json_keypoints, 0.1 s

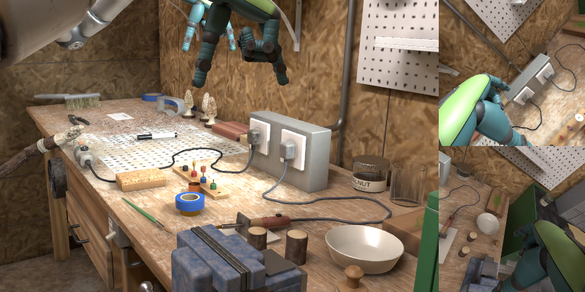R 529 3 1086, -1 1 -100, 92 39 0, 70, tips 15 -11 123, 15 104 124, 6 44 75, -10 40 67, -21 39 60. L 407 490 1094, 1 0 -100, -92 -39 0, 69, tips 15 11 123, 16 -103 124, 6 -44 75, -10 -40 67, -22 -39 61. Camera 583 -591 1162, -13 95 -27, 99 14 1
{"right": {"points": [530.2, 2.7, 1205.5, 488.2, -14.3, 1085.7, 570.7, 21.0, 1085.4], "thumb": [15.1, -10.8, 123.4], "index": [15.5, 104.0, 124.3], "middle": [5.9, 43.9, 74.8], "ring": [-10.1, 40.2, 66.5], "little": [-21.1, 39.4, 59.7]}, "left": {"points": [405.9, 490.2, 1214.2, 365.7, 472.2, 1094.1, 447.6, 507.1, 1094.4], "thumb": [15.2, 10.8, 123.4], "index": [15.5, -102.6, 124.4], "middle": [6.1, -43.7, 74.9], "ring": [-10.2, -40.2, 67.0], "little": [-21.7, -38.8, 60.7]}}

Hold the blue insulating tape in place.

{"right": {"points": [526.2, 23.0, 1185.3, 486.5, 12.6, 1066.1, 556.0, 46.0, 1065.0], "thumb": [15.1, -2.9, 124.4], "index": [15.5, 96.0, 125.3], "middle": [5.8, 43.0, 75.2], "ring": [-10.2, 40.3, 66.7], "little": [-20.8, 39.3, 59.6]}, "left": {"points": [392.2, 480.6, 1192.0, 364.6, 458.7, 1071.8, 429.6, 489.9, 1072.8], "thumb": [15.2, -1.2, 124.4], "index": [15.5, -88.6, 125.4], "middle": [5.7, -43.0, 75.2], "ring": [-10.2, -40.4, 66.0], "little": [-21.4, -38.9, 60.1]}}
